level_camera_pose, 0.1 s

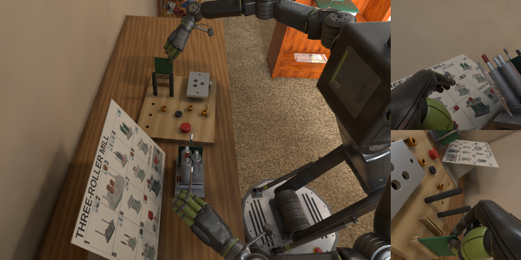R -70 716 1041, -49 87 -9, -12 -18 -98, 0, tips 15 39 124, 17 51 125, 7 44 71, -10 40 63, -21 39 57. L 29 732 359, -54 60 59, 48 80 -36, 96, tips 15 12 123, 21 -106 124, 4 -106 125, -13 -107 122, -28 -104 102. Base. Camera 839, 4 74 67, 100 -5 0
R482679510451587491488482402000t500500500i500500500m500500500r500500500l500500500 L507683340446560559548580464096t500500500i500500500m500500500r500500500l500500500 B500500500

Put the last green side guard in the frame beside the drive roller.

R483674510451587491488483402000t503522491i504477488m500500498r500500498l500501498
